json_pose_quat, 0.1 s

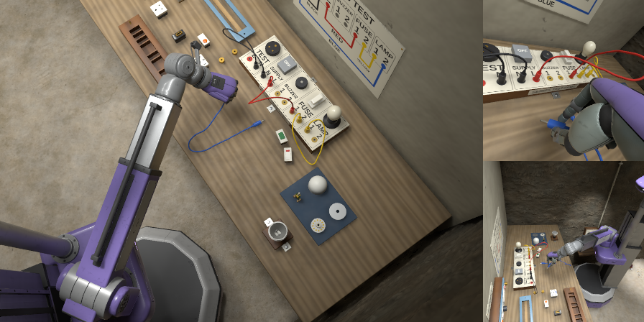R 598 430 109, 7 13 -99, 81 -58 -2, 0, tips 16 39 122, 16 62 122, 7 32 73, -8 29 66, -17 31 58. Base. Camera 478 -188 1391, 6 29 -96, 93 -37 -6
{"arm": {"position": [0.598, 0.430, 0.109], "rotation": [0.044, -0.887, -0.455, -0.060], "gripper": 0.000, "thumb": [0.016, 0.039, 0.122], "index": [0.016, 0.062, 0.122], "middle": [0.007, 0.032, 0.073], "ring": [-0.008, 0.029, 0.066], "little": [-0.017, 0.031, 0.058]}, "base": [0.000, 0.000, 0.000]}

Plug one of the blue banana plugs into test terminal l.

{"arm": {"position": [0.593, 0.446, 0.116], "rotation": [0.005, -0.835, -0.550, 0.003], "gripper": 0.001, "thumb": [0.016, 0.047, 0.119], "index": [0.017, 0.056, 0.121], "ring": [-0.008, 0.030, 0.064], "little": [-0.017, 0.031, 0.059]}}
